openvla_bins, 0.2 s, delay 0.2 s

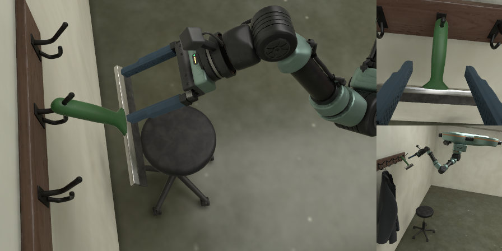R -92 -52 646, -87 32 37, -17 -91 38, 75. Camera 2102, 6 -42 -91

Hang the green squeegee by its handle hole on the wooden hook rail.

135 126 128 128 128 128 254
